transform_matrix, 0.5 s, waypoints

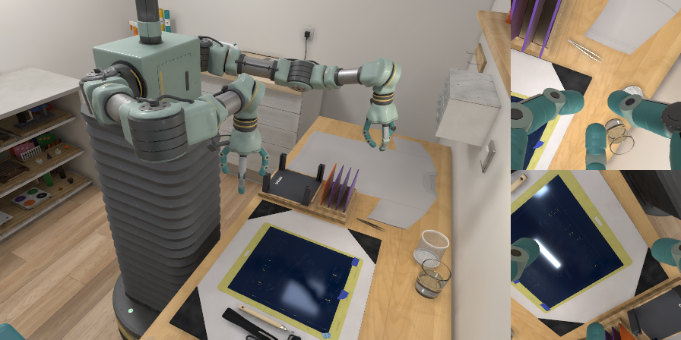R 395 -119 1078, 0 0 -100, -38 92 0, 99, tips 0 -58 147, 50 28 147, -50 29 147. L 707 267 1078, 18 6 -98, 56 81 16, 24, tips 0 20 147, 17 -10 146, -17 -10 146. Base. Camera 725 -817 1616, -32 77 -56, 91 42 5
right matrix: -0.923 -0.384 0.001 0.395 -0.384 0.923 0.001 -0.119 -0.001 0.001 -1.000 1.078; gripper: 0.099; thumb: 0.000 -0.058 0.147; index: 0.050 0.028 0.147; middle: -0.050 0.029 0.147
left matrix: -0.806 0.562 0.184 0.707 0.580 0.812 0.061 0.267 -0.116 0.156 -0.981 1.078; gripper: 0.024; thumb: 0.000 0.020 0.147; index: 0.017 -0.010 0.146; middle: -0.017 -0.010 0.146
base: 0.000 0.000 0.000

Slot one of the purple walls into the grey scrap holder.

right matrix: -0.923 -0.384 0.001 0.395 -0.384 0.923 0.001 -0.119 -0.001 0.001 -1.000 1.079; gripper: 0.100; index: 0.050 0.029 0.147
left matrix: -0.284 0.955 0.084 0.677 0.959 0.283 0.022 0.287 -0.002 0.087 -0.996 1.015; thumb: 0.000 0.020 0.146; middle: -0.018 -0.010 0.146
